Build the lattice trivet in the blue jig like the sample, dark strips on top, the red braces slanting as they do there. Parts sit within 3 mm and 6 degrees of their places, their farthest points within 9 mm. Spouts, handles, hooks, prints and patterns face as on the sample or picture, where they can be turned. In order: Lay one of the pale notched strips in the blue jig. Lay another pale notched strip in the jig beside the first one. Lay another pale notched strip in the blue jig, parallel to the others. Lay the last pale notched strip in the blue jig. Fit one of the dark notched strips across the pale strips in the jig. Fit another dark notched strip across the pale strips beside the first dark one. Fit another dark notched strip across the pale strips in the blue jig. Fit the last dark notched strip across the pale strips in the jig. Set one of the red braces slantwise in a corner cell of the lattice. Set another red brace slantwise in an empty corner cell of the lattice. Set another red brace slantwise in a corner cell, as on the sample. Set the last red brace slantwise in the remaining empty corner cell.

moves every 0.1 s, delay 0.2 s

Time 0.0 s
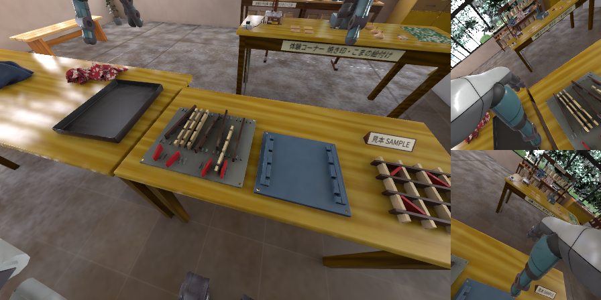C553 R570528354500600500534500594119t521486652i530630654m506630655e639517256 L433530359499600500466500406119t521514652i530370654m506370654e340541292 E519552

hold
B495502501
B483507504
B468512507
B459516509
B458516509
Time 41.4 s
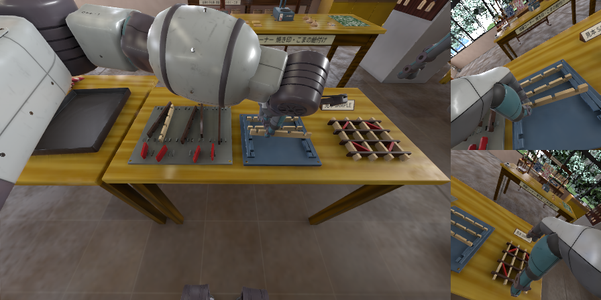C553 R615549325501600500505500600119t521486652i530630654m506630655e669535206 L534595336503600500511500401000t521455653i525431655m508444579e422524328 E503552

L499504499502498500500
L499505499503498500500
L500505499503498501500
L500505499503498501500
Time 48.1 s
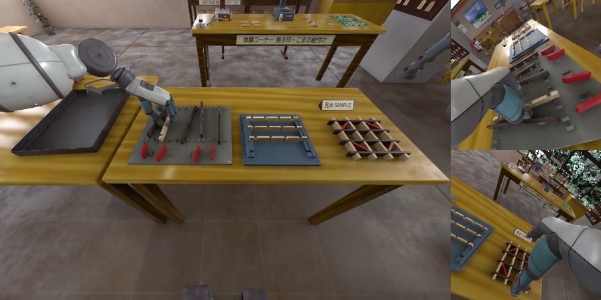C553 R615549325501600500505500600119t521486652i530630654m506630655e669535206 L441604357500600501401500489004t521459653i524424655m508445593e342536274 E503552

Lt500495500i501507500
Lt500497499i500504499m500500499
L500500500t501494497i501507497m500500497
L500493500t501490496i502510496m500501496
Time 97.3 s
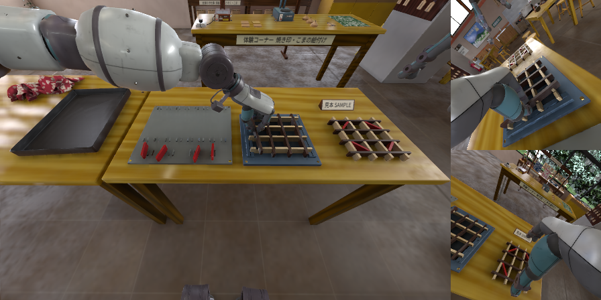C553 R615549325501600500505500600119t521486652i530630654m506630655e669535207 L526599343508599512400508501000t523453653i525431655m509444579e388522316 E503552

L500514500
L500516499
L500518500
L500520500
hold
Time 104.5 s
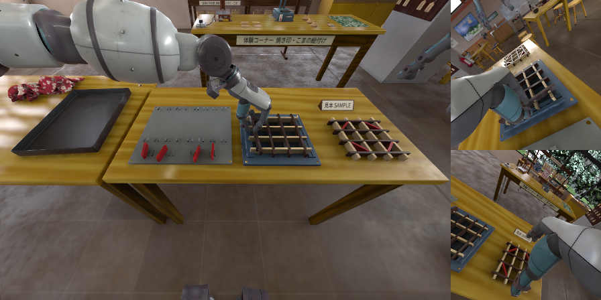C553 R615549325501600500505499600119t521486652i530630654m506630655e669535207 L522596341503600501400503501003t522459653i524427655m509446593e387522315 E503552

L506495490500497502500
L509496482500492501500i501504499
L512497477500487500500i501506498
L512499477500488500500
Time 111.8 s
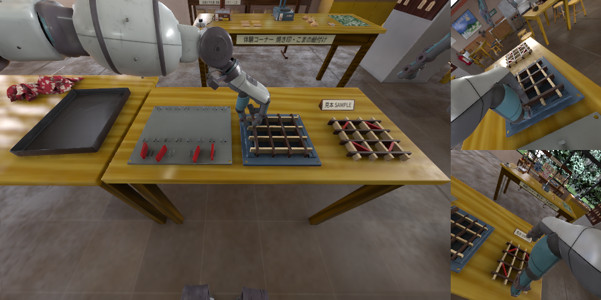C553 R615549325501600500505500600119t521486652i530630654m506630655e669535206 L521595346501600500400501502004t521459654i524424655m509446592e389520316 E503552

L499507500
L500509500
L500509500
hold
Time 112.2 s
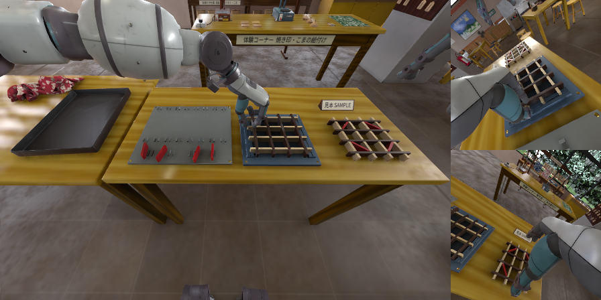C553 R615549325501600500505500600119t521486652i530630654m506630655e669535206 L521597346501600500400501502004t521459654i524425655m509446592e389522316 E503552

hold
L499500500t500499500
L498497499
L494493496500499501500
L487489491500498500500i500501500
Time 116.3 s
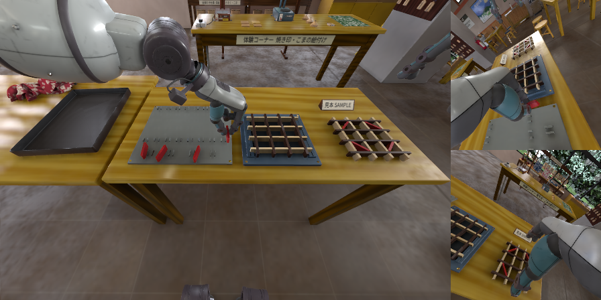C553 R615549325501600500505500600119t521486652i530630654m506630655e669535206 L503588330498600501403498474000t521452653i524431655m509446582e369509300 E503552

L548498523503483500500m500498499e553489527
L549500523503483500500e555491525
L549501523503483500500e557494523
L549502523503484501500e558497521
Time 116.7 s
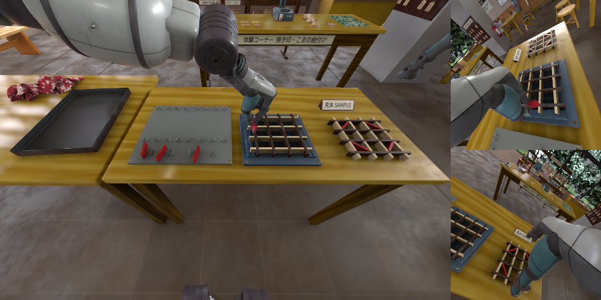C553 R615549325501600500505500600119t521486652i530630654m506630655e669535206 L523586339496600503412498452000t521452653i524431655m509445579e391502312 E503552

L549504523503485501500e559501519
L548507523503485500500e558501515
L543512521503487500500e552505512
L535516517503490500500e544511510
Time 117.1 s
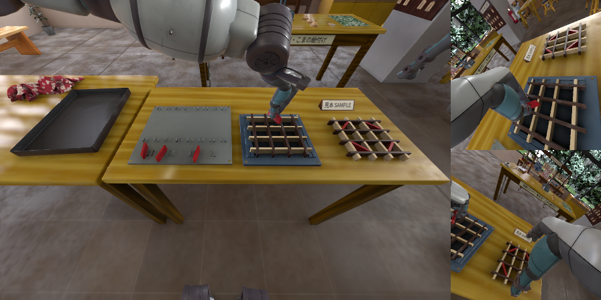C553 R615549325501600500505500600119t521486652i530630654m506630655e669535206 L544587349494600505426498433000t521452653i524431655m509444579e416501321 E503552

L521518510e528512507
L507517504501498500500e512509504
L500511501
hold
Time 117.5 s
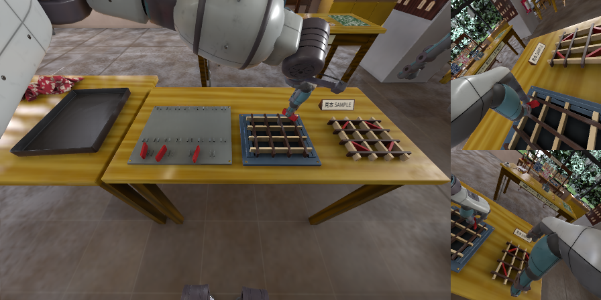C553 R615549325501600500505500600119t521486652i530630654m506630655e669535206 L559592355492600506437500423000t521452653i524431655m509444579e434503325 E503552

hold
hold
L499501500502500498500
L499502499503499497500
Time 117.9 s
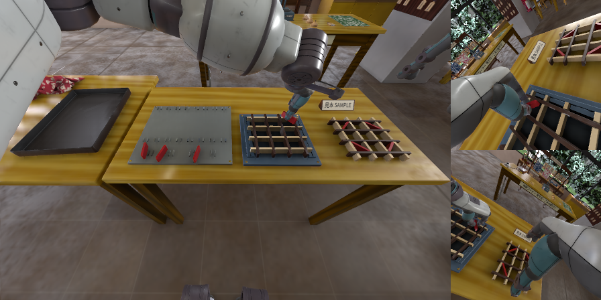C553 R615549325501600500505500600119t521486652i530630654m506630655e669535206 L559595356493600506437500422000t521452653i524431655m509444579e436505326 E503552

L499502499504499497500
L499502499504498497500
L499503499503498497500
L499503499503499498500
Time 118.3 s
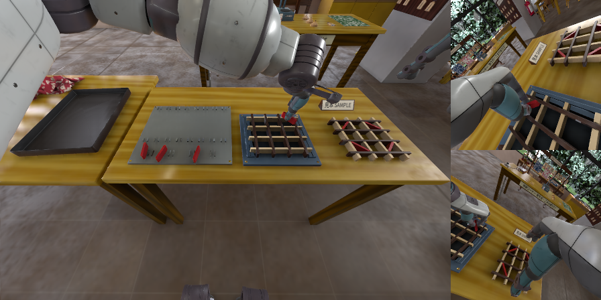C553 R615549325501600500505500600119t521486652i530630654m506630655e669535206 L559596356496599510438505422000t521452653i524431655m509444579e434506326 E503552

L500503499
L500504499
L501505499500500499500
L501505499499500498500
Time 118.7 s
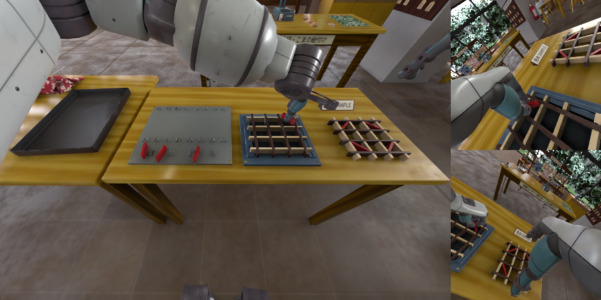C553 R615549325501600500505500600119t521486652i530630654m506630655e669535206 L559597355499599514440510421000t521452653i524431655m509444579e433508326 E503552

L499505501496500496500
L498505502494500495500e490509501
Re500500500 L498504502496500496500e492505500
L499502501
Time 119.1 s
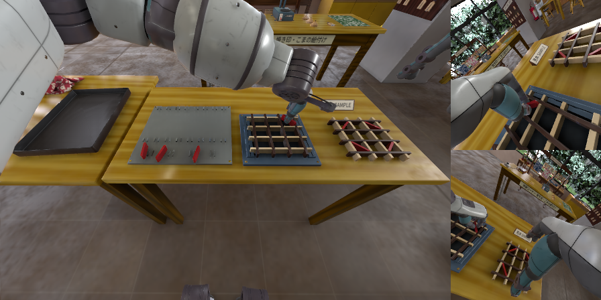C553 R615549325501600500505500600119t521486652i530630654m506630655e669535206 L559598355502599512440510421000t521452653i524431655m509444579e431511327 E503552

hold
hold
L499502501499500499500t503485495i503515494
L499503501498500498500t503488496i502512495
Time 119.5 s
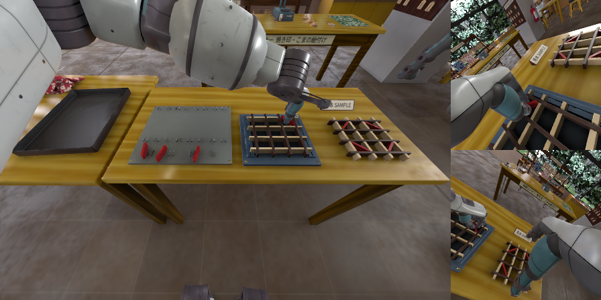C553 R615549325501600500505500600119t521486652i530630654m506630655e669535206 L559599355505600508440509420000t521452653i524431655m509444579e429512327 E503552

L499505501t503490497i502510496
L500508501t502491497i501509497
L500509501t502492498i501509498
L500508501t501493498i501508498
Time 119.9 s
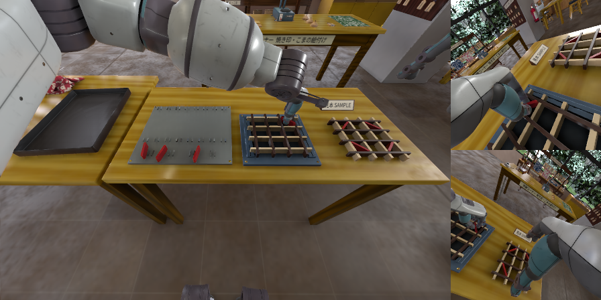C553 R615549325501600500505500600119t521486652i530630654m506630655e669535206 L559600356507600506440509420000t522452653i525430654m509444579e428513327 E503552

L500507501
L499506500t502493498i501506498
hold
L500503500499500500500
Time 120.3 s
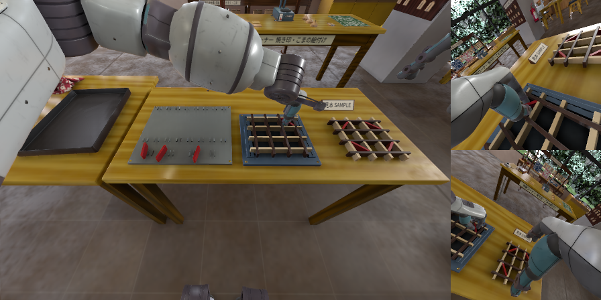C553 R615549325501600500505500600119t521486652i530630654m506630655e669535206 L559602356507600506440509420000t522453653i525431655m509444579e428515327 E503552

Lt501494499
hold
Lt501496499i501505499
Lt500499499i500502499
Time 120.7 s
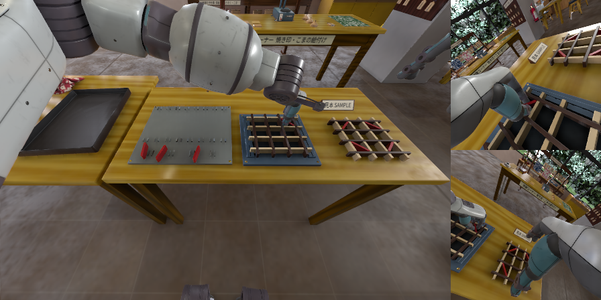C553 R615549325501600500505500600119t521486652i530630654m506630655e669535206 L559603356507600506440509420000t522453653i525430655m509444579e428516327 E503552

L500502501t500501500i500500499
Li500499500
L500501500t500501500
L500500500t500501500i500499500
L500498500t500503500i500499500
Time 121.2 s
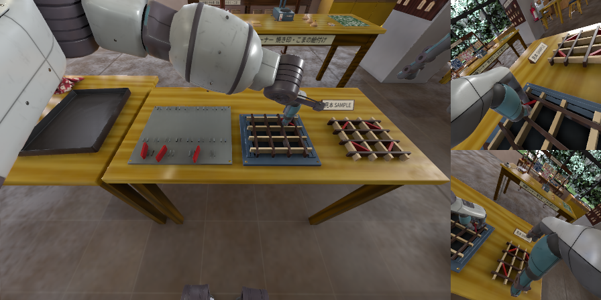C553 R615549325501600500505500600119t521486652i530630654m506630655e669535206 L559603356507600506440509420000t522454653i525428655m509444579e428516327 E503552

L500496500i500498500
L500494500i500499500
hold
hold
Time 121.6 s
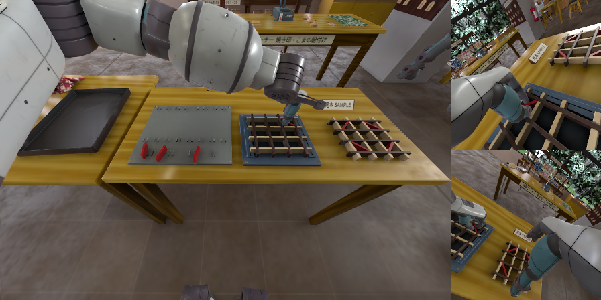C553 R615549325501600500505500600119t521486652i530630654m506630655e669535206 L559602356507600506440509420000t522456653i525427655m509444579e428515327 E503552

Lm500500502
hold
L500499500t500502500i499498500m500502508
L500492499m500501506e499491498
L497485498500501500500m500499505
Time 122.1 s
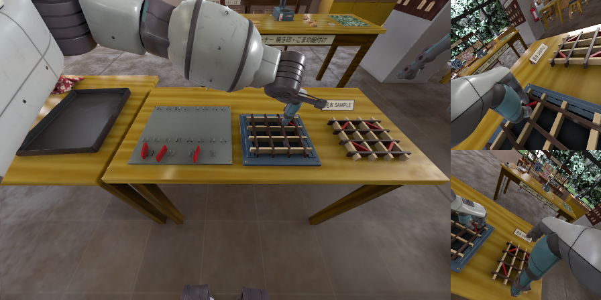C553 R615549325501600500505500600119t521486652i530630654m506630655e669535206 L559601356507600506440509420001t522456653i525427655m509444581e428515327 E503552

L484481493500504501500m500500503
L469482487500508501500m500500503e462484489
L456486482500512501500m500500503e450487485
L451490480499515501500m500500503e445488481
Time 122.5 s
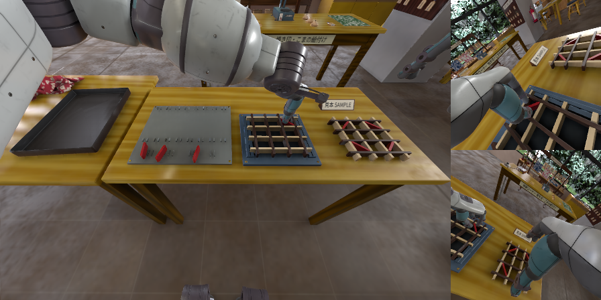C553 R615549325500600500505500600119t521486652i530630654m506630655e669535206 L556596354506600506438508422003t522458653i524425655m509445588e424510326 E503552

L449494479499517502500e444490478
L450496479499518502500m500500502e446489475
L450498479499519502500
L451499480498519502500
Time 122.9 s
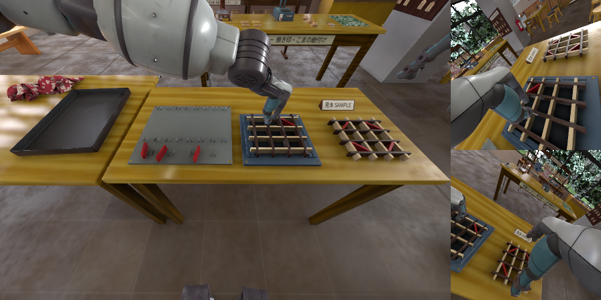C553 R615549325501600500505500600119t521486652i530630654m506630655e669535206 L537591346506600505423508436003t522458653i524425655m509445591e402505318 E503552

L451500480498519502500
L452501480498519503500e456503472
L451502480499519503500e457509471
L451502479499518502500e457517470
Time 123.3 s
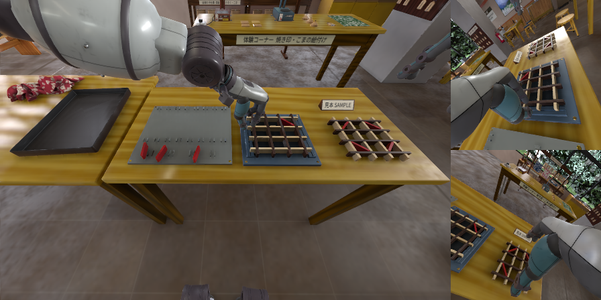C553 R615549325500600500505500600119t521486652i530630654m506630655e669535206 L516591338504600503409505460003t522458653i524425655m509445593e381504307 E503552

L450504479498518502500e457522469
L449506479498517503500
L451509480498515503500
L456511481499513502500e471522471
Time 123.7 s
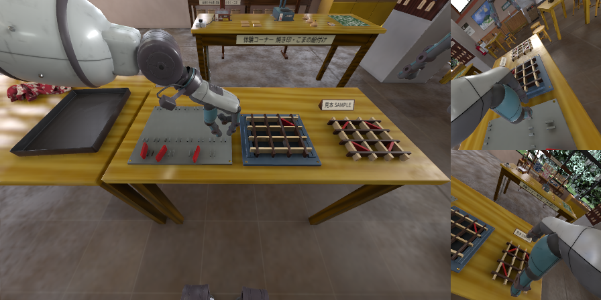C553 R615549325500600500505500600119t521486652i530630654m506630655e669535206 L495591329502600502401503485003t522458653i524425655m509445593e362510294 E503552

L468512486499510502500e480514479
L480512491499506501500
L491509496
L497504499499501501500
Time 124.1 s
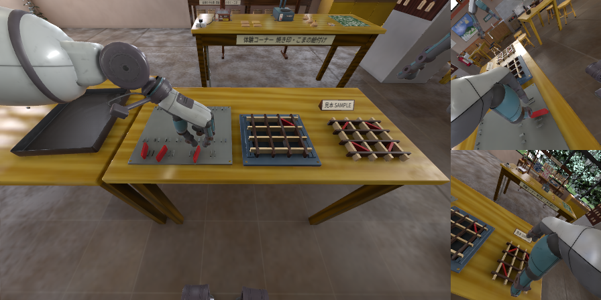C553 R615549325501600500505500600119t521486652i530630654m506630655e669535206 L477595322501600502400501504003t522458653i524425655m509445593e349519282 E503552

hold
L500500500
L500501500
L500505500
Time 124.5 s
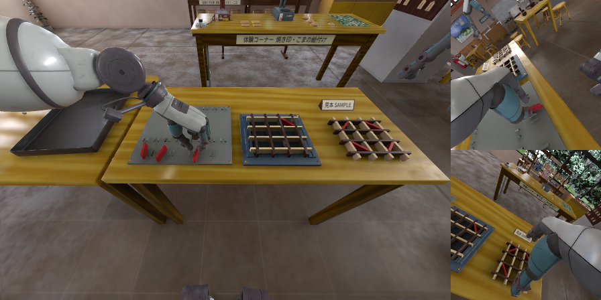C553 R615549325501600500505500600119t521486652i530630654m506630655e669535206 L474597320500600501400500507003t522458653i524425655m509445593e347521280 E503552

L499510500
L499513500
L500512500
L500507500
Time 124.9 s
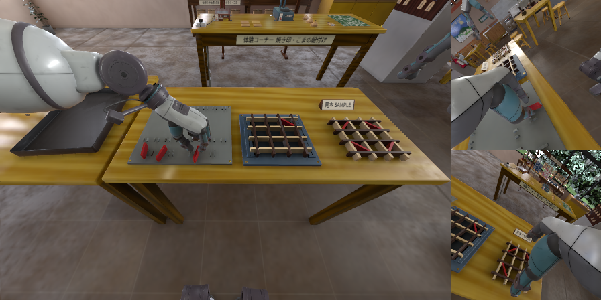C553 R615549325501600500505500600119t521486652i530630654m506630655e669535206 L474599320500600501400500507003t522458653i524425655m509445593e348521281 E503552

L500503500
hold
hold
Lt499499500i500502500
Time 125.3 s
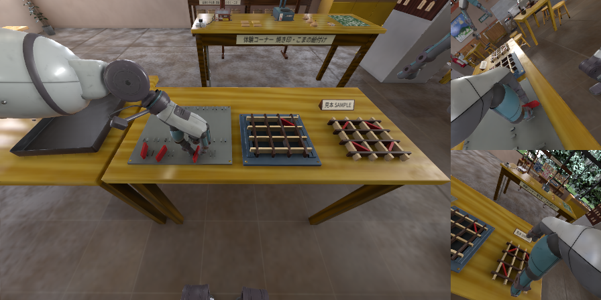C553 R615549325501600500505500600119t521486652i530630654m506630655e669535206 L474603320500600501400500507003t522458653i524425655m509445593e348523281 E503552

L501501501t500496500i501505500
hold
Lt500496500i501505500
Lt500496500i501505500
L499499500t500498499i500504499
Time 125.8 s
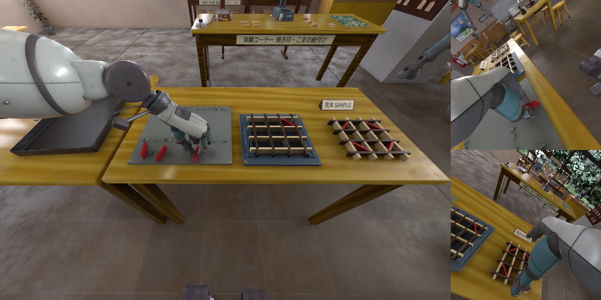C553 R615549325501600500505500600119t521486652i530630654m506630655e669535206 L474603321500600501400500507000t522455653i524429655m509445593e348523282 E503552

L499493500t501491497i501510496m500501497e501494499
L501485500t502484494i503516493m500501496
L506473502500502500500t502482494i503516493m500500496
L512467507500504500500t502482494i503517494m500500496
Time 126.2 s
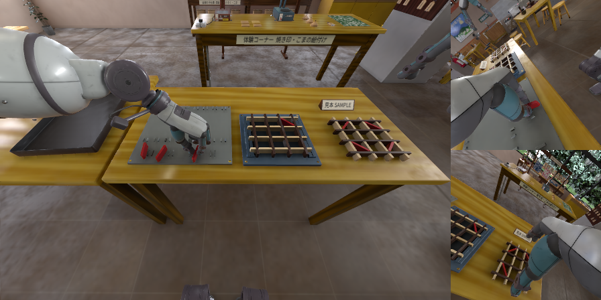C553 R615549325501600500505500600119t521486652i530630654m506630655e669535206 L474602321500600501400500507000t522454653i524431655m509445592e348522281 E503552

L525471516501507500500m500500496e522485524
L537481523501510499500m500500496e535486537
L544489528501512499500i502518493m500500496e542491543
L546493528502513499500
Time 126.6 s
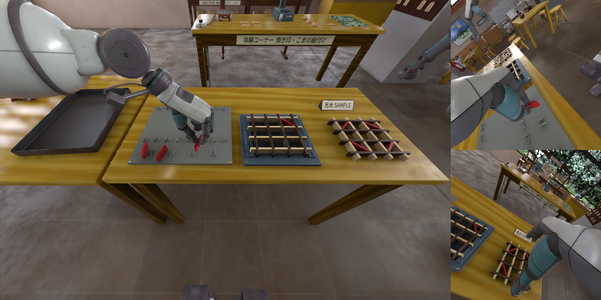C553 R615549325501600500505500600119t521486652i530630654m506630655e669535206 L480590324500600502401500513000t521453653i525431655m509446586e353518286 E503552

L546495528502515499500m500500496
L545497527502515499500e549505539
L545499528503515499500e550506536
L545500528503515499500i503517493m500499498e552508533
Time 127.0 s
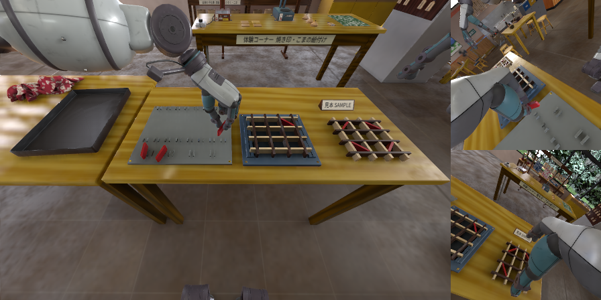C553 R615549325501600500505500600119t521486652i530630654m506630655e669535206 L499586335502600503405501532000t521453653i525432655m509446582e371516304 E503552

L545503528503514499500e553510530
L544506528503513499500e551513526
L541510525502511499500e549514522
L534515521502508499500e542514517
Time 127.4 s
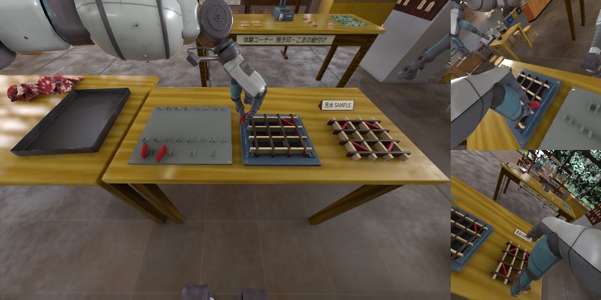C553 R615549325501600500505500600119t521486652i530630654m506630655e669535206 L518587347504600505415501552000t521453653i525432655m509445579e394520318 E503552

L520516513502504499500e526510510
L506516505e507508503
L499510500501500500500
hold
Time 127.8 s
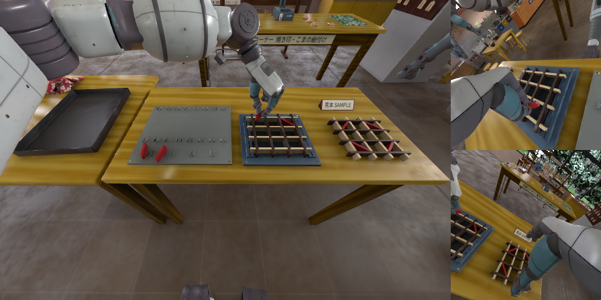C553 R615549325501600500505500600119t521486652i530630654m506630655e669535206 L533592356506600506422501563000t521453653i525432655m509445578e411525325 E503552

hold
hold
L500501501499499498500
L499502501497498497500
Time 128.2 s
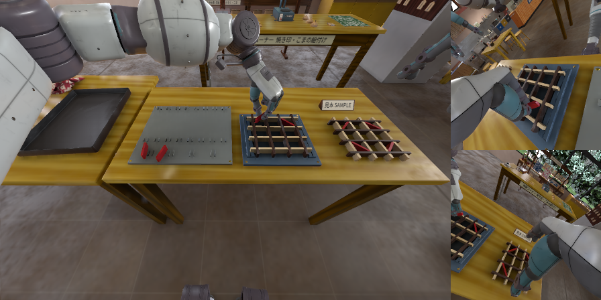C553 R615549325501600500505500600119t521486652i530630654m506630655e669535206 L533594356506600507422501563000t521453653i525432655m509445578e412527326 E503552

L498503501497498496500
L499503501497498496500
L500503500497498496500
L500502500497498496500
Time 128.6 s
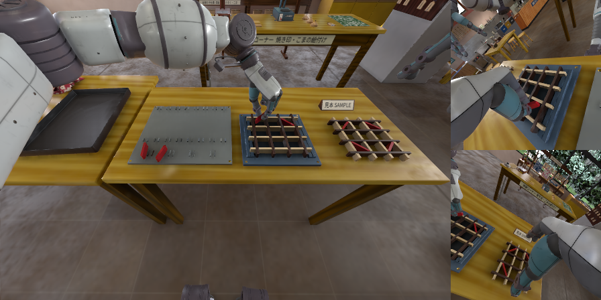C553 R615549325501600500505500600119t521486652i530630654m506630655e669535206 L533595356510599504421505561000t521453653i525432655m509445578e410529325 E503552

L499504500
L499504500
L499504499500500501500t504483494
L499504499499500502500
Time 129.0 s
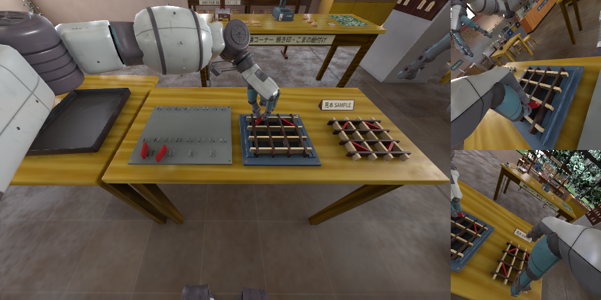C553 R615549325501600500505500600119t521486652i530630654m506630655e669535206 L533596356515599501420511559000t521453653i525432655m509445578e407533325 E503552

L501505500496500504500
L502505502494500505500e516498505
L502504501496500504500
L501502500
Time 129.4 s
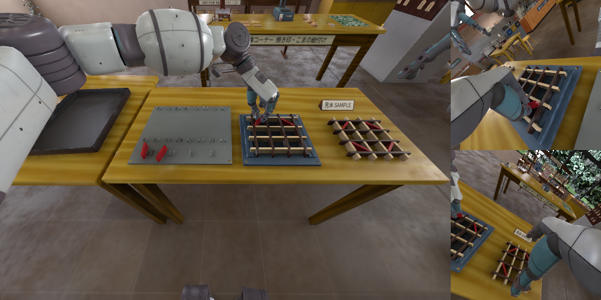C553 R615549325501600500505500600119t521486652i530630654m506630655e669535206 L533598356512599498419511558000t521453653i525432655m509445578e409534326 E503552

hold
hold
L500501501t503486496i502514495
L501503501t503489497i502512496
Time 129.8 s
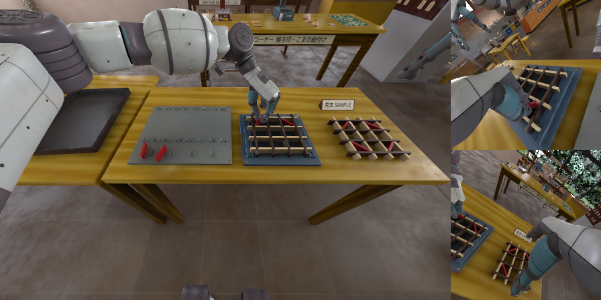C553 R615549325501600500505500600119t521486652i530630654m506630655e669535206 L533599356508600495419510558000t521453653i525432655m509445578e412533326 E503552

L501505501t503490497i502510496
L500507500t503492497i502509497
L499507500i501508497
L499507500t502493498
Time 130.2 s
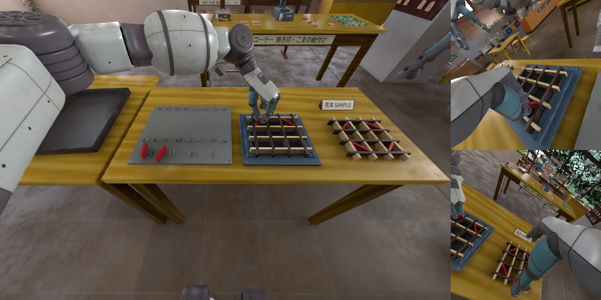C553 R615549325501600500505500600119t521486652i530630654m506630655e669535206 L533600356508600495419510558000t521453653i525431655m509445578e412534326 E503552

L500506500t502494499i501508498
Li501507498
L500503501
Lt502494498
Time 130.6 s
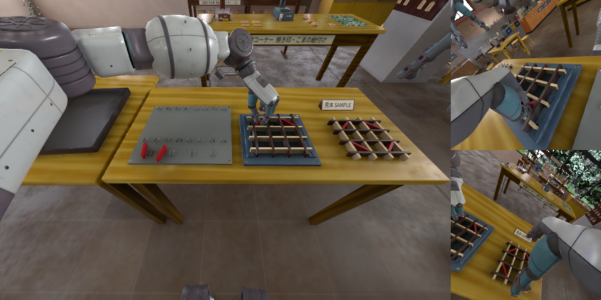C553 R615549325501600500505500600119t521486652i530630654m506630655e669535206 L533602356508600495419510558000t522453653i524431655m509445578e412535326 E503552

hold
hold
L500502500t501497499i500503499
L500501500t500500501i500499500
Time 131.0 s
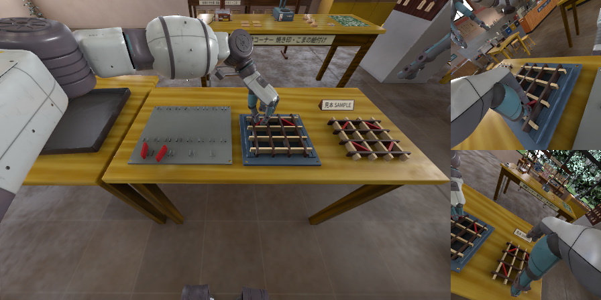C553 R615549325501600500505500600119t521486652i530630654m506630655e669535206 L533602356508600495419510558000t522453653i524431655m509445578e412535327 E503552

hold
Lt500501500
L500499500i500499500
L500498500t501502500
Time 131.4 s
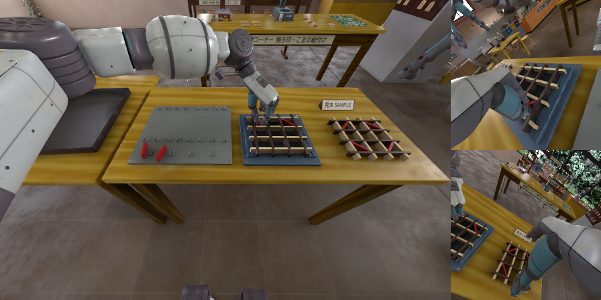C553 R615549325501600500505500600119t521486652i530630654m506630655e669535206 L533602356508600495419510558000t521454653i524429655m509445578e412535326 E503552

L500496500t501503500i500498500e500496500
L500495500e499493499
L500496500e499495499
Lm500500502
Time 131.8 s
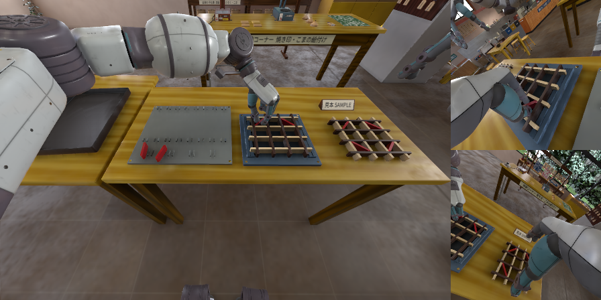C553 R615549325501600500505500600119t521486652i530630654m506630655e669535206 L533601356508600495419510558000t522456653i524428655m509445578e412535326 E503552

Lm500501506
Lt499500500m500503507
L500498500t499502500i499498500m500501508
L500492500m500500504
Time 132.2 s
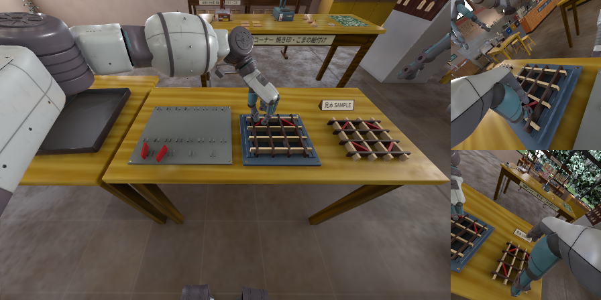C553 R615549325501600500505500600119t521486652i530630654m506630655e669535206 L533601356508600495419510558000t522457653i524427655m509446582e412534326 E503552

L497485499m500500503
L483482493500498500500m500500503
L467483486501496500500e461485486
L455487481501494501500m500500503e450485480
